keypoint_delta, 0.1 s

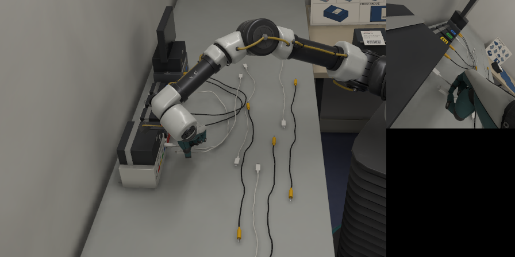R -85 925 1066, 5 100 1, 13 -1 99, 0, tips 16 39 108, 19 52 110, 7 45 63, -10 43 57, -22 42 52. Base. Camera 1815, -5 62 79, 100 8 0

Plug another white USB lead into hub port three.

R502485500499500495500500504t503517489i504484487m500500500r500500500l500500500 B500500500
